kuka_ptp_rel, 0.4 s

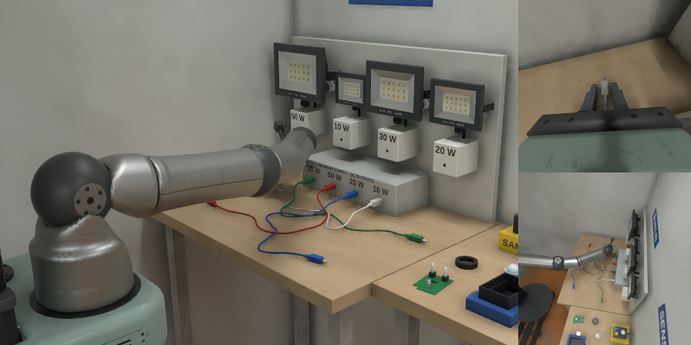R joints -3 100 93 38 -57 48 -57, 736 434 17, 13 77 -63, 98 -17 0, 25. Torso joints 515. Base. Camera -291 -888 573, 57 76 -30, 79 -61 -4

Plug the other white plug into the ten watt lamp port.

PTP_REL {A1 0.28, A2 0.09, A3 1.76, A4 0.70, A5 -2.26, A6 0.68, A7 1.20}
GRIP(0.0)
SET_torso({t1 -2.6})
